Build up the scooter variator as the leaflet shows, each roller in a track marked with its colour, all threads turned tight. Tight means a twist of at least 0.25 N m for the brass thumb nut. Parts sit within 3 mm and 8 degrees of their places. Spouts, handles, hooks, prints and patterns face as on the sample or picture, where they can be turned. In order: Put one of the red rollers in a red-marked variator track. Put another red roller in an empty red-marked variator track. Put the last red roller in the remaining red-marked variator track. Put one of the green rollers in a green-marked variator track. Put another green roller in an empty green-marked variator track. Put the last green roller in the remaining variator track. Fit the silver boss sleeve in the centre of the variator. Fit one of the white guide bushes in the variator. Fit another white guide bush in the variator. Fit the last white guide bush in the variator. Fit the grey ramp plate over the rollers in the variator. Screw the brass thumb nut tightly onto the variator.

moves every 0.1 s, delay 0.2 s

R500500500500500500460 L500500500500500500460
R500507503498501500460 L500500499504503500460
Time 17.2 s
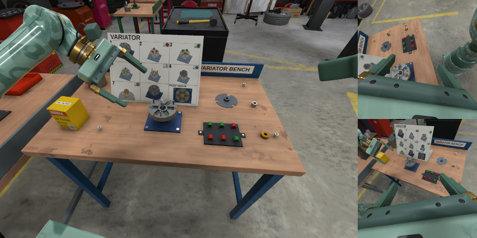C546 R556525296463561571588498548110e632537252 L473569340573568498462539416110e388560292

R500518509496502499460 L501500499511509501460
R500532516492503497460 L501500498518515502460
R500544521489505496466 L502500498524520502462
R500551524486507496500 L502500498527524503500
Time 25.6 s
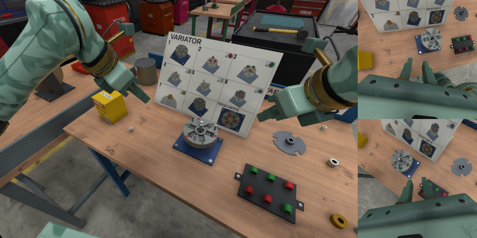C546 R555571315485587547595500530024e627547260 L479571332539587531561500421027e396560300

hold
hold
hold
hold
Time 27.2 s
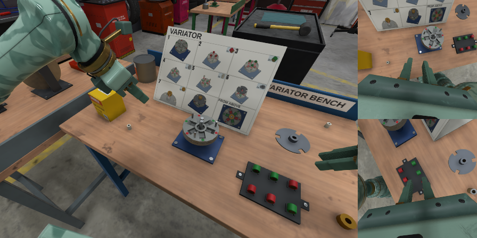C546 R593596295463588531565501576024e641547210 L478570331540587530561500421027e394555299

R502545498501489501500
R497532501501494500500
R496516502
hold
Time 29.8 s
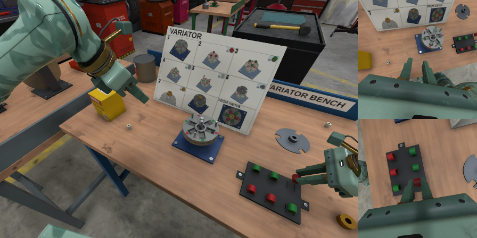C546 R589613300461590521547500588018e640554222 L478570331539587531561500421027e394555299

R457469528494500490500
R455475529494500490500
R453481530495500490500
R452485531495500490500
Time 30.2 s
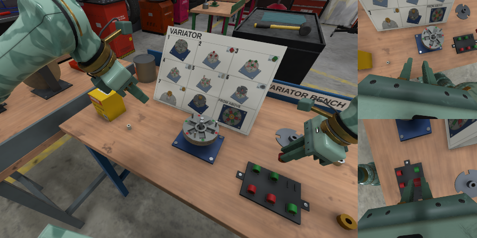C546 R572599311473596513547501588018e633553247 L479570331539587531561500421027e394555299

R451488531495500490500
R450491531495500490500
R449495532495500491500
R449499532496500492500
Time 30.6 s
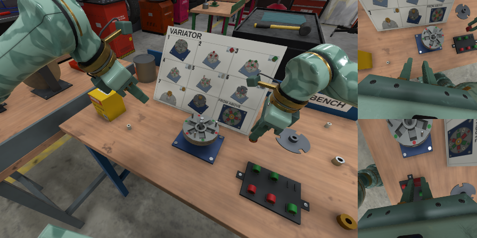C546 R552594324488599505547501588018e614547273 L479570331539587531561500421027e394555299

R453505530497500493500
R460510526498500494500
R474516517
R487519508
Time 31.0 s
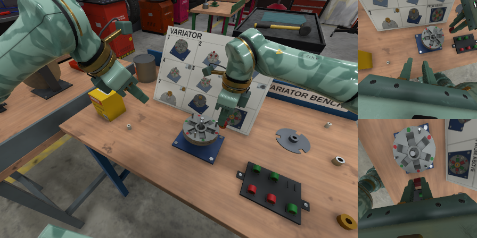C546 R532596336500600499548501588018e589543288 L479570331539587531561500421027e394555299

R497515502
hold
hold
hold
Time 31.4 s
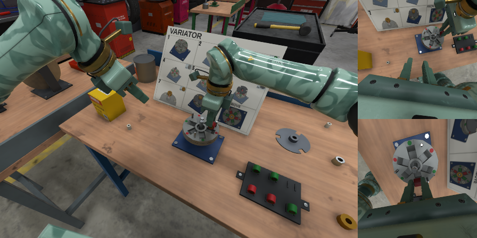C546 R529601338500600500548500588018e584546290 L478570331539587531561500421027e394555299

hold
hold
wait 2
R499507501
R498515502
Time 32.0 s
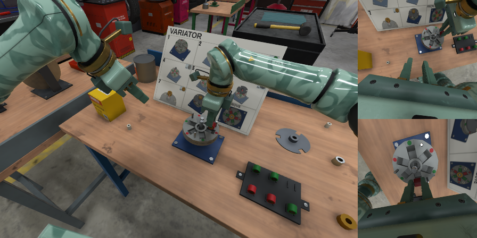C546 R529601338500600500548500588018e584546290 L479570331540587530561500421027e394555299

R499516501
R500512500
R500510500
R500508500
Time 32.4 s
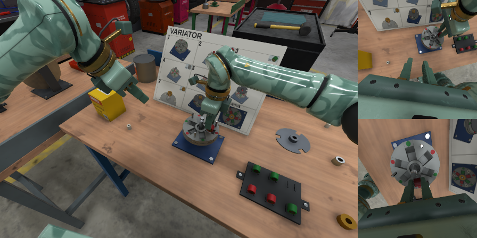C546 R528606338500600500547500588018e583549290 L479570331540587530561500421027e394555299

R500505500
hold
hold
hold
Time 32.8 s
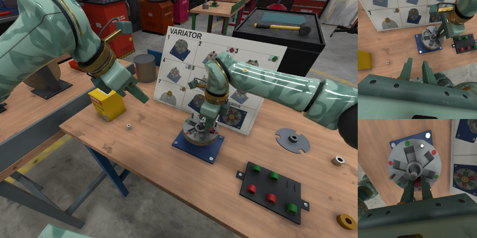C546 R528609339500600500548500588018e583550290 L479570331540587531561500421027e394555299

R501503500500500500510
R501503500500500500506
R500501500
hold
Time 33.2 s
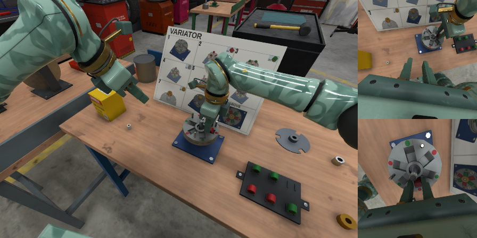C546 R528609338500600500547500588028e583551290 L479570331540587530561500421027e394555299

R500494499
R500487499
R500480500
R500475500
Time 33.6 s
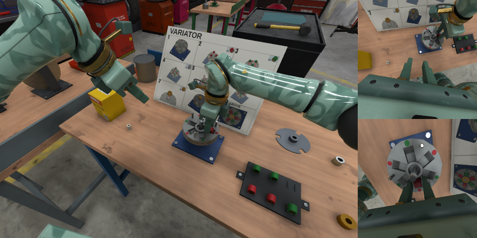C546 R528608338500600500547500588024e583549290 L479570331540587531561500421027e394555299

R504475493
R510476483
R520484470
R529493456e545502481
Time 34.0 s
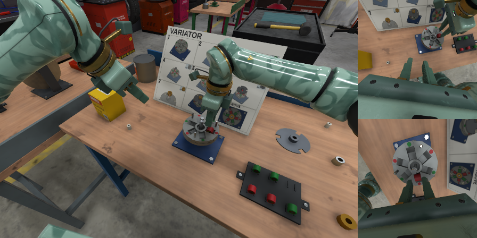C546 R530599337500600500548500588024e587543289 L479570331540587530561500421027e394555299

R534504447
R536511445
R535517446
R534523447
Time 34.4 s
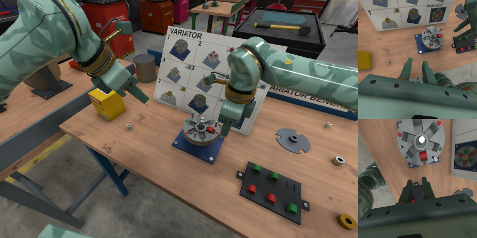C546 R541597319499600501548499588024e607545279 L478570331540587530561500421027e394555299

R532529450
R529536454
R521538465
R512534479499501499500
